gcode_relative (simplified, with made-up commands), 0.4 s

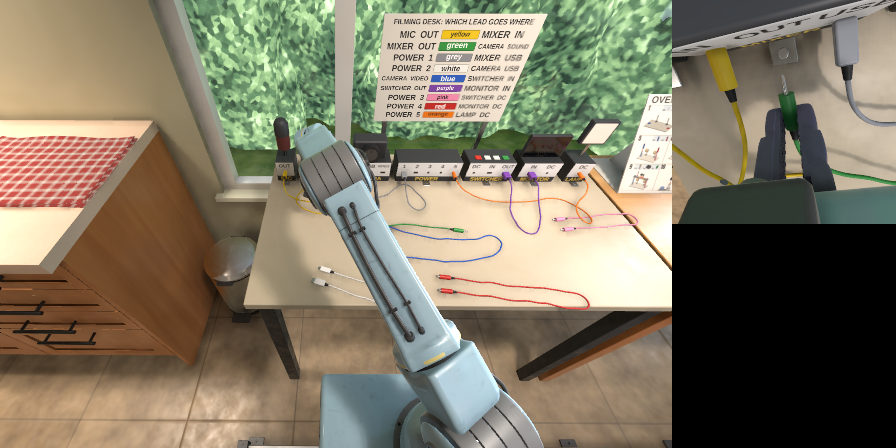R 741 242 853, 33 -1 -94, 0 -100 1, 10. Base. Head 0 49. Camera 19 185 1469, 66 0 -75, 0 -100 0

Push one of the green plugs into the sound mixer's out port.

G91 G1 X12.1 Y1.2 Z-4.8 A0.0 B0.0 C-0.2 S0.0
